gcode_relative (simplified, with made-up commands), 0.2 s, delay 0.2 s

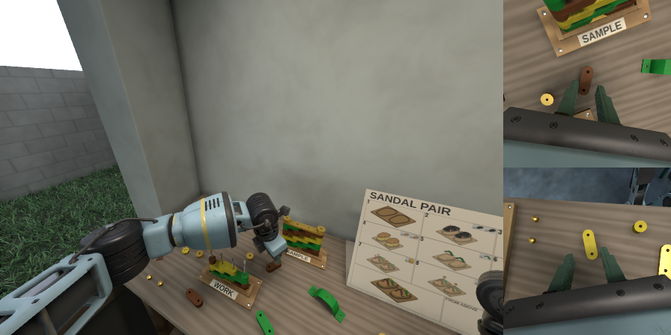R 312 -378 59, -49 -2 -87, -3 100 0, 42. L 564 6 65, 16 -19 -97, -78 -63 -1, 28. Base. Camera 194 15 547, 89 15 -43, 16 -99 0

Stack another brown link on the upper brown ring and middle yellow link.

T2 G91 G1 X0.7 Y0.2 Z-13.8 A0.0 B0.0 C0.0 S39.9
